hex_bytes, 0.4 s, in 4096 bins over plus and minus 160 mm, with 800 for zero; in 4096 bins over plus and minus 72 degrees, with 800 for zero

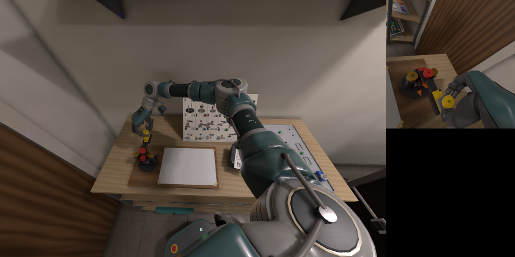R -241 513 410, 0 100 0, -83 0 -56, 30, tips 15 24 124, 24 69 125, 6 69 125, -10 41 61, -22 40 55. Base. Head -29 50. Camera 690, 0 77 64, 100 0 0

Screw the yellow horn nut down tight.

800800800800800800E4E7FE89D7FF8027788048007708008008038128097F9835800800800800800
